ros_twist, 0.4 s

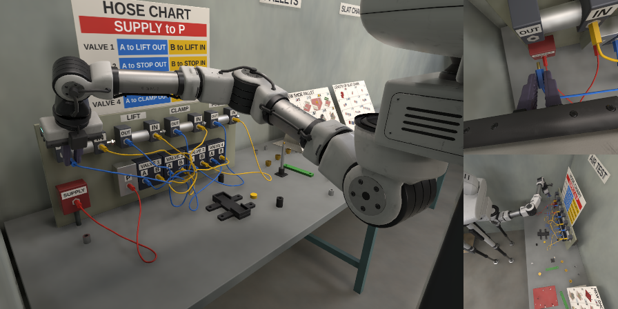R 826 313 235, 49 1 -87, 2 -100 -1, 12. Base. Camera 100 467 504, 69 -63 -36, -67 -74 2

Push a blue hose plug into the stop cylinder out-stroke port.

twist: {linear: {x: 0.071, y: 0.001, z: 0.004}, angular: {x: 0.00, y: 0.00, z: 0.00}}
gripper: {position: 0.000}
cmd_vel: {linear: {x: 0.000, y: 0.000}, angular: {z: 0.000}}
